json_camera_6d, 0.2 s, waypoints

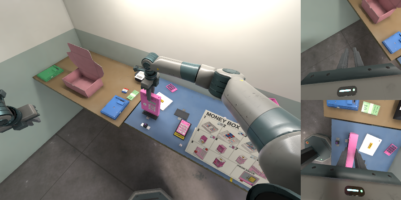R 1 -19 857, 0 63 77, 51 -67 55, 25. L -548 102 645, -30 24 92, 80 -47 38, 20. Base. Camera 856, 0 -63 -78
{"right": {"position": [0.001, -0.019, 0.857], "rotation": [-0.862, -0.396, 0.318, 0.507, -0.666, 0.547], "gripper": 0.025}, "left": {"position": [-0.548, 0.102, 0.645], "rotation": [-0.521, -0.852, 0.052, 0.800, -0.466, 0.379], "gripper": 0.020}, "base": [0.000, 0.000, 0.000]}

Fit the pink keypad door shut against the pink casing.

{"right": {"position": [0.002, -0.027, 0.843], "rotation": [-0.861, -0.396, 0.317, 0.508, -0.665, 0.548], "gripper": 0.017}, "left": {"position": [-0.548, 0.101, 0.645], "rotation": [-0.521, -0.852, 0.052, 0.800, -0.466, 0.379], "gripper": 0.020}, "base": [0.000, 0.000, 0.001]}
